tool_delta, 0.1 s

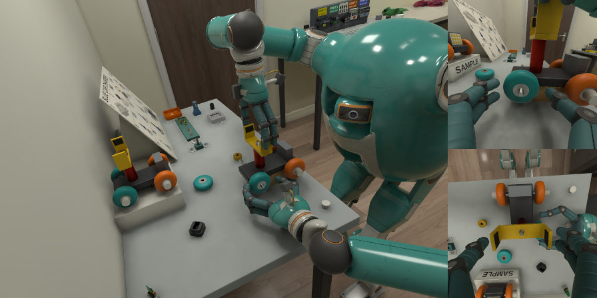R 33 316 550, 1 100 1, 38 0 -92, 106, tips 0 -63 145, 12 61 147, -12 61 146. L 32 440 479, -38 12 92, 92 0 38, 72, tips 0 45 145, 12 -44 147, -12 -44 146. Base. Camera 489, -9 54 84, 99 16 0

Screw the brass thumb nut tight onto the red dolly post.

R505497483500500496501t500499500i500500500m500500500 L501502485500493500501t500500500i500499500m500499500
